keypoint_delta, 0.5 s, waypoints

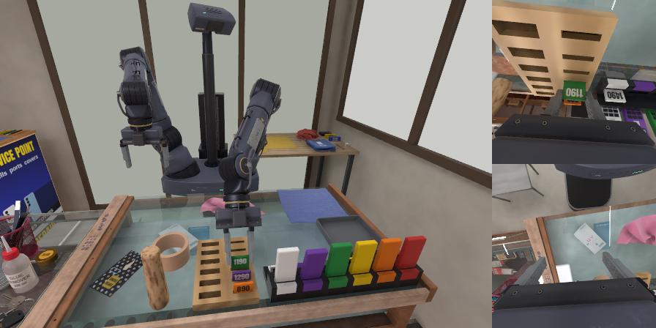R -320 304 690, 0 100 0, 100 0 8, 110. L -6 430 415, 8 82 -57, 99 0 14, 43. Base. Camera 1405, 1 40 92, 100 -2 0

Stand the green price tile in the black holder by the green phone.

R500500500 L550470499496500501504500503 B500500500
